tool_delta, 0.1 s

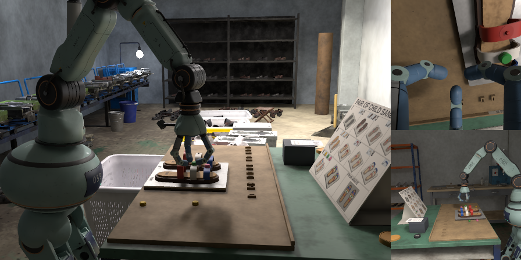R -17 336 1105, 1 100 1, 75 -1 66, 27, tips 0 -22 133, 18 11 132, -19 11 133. Base. Camera 1299, 0 21 98, 100 1 0

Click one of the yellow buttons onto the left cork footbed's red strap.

R453468500501499496500t500500499i501500500m500500500 B500500500
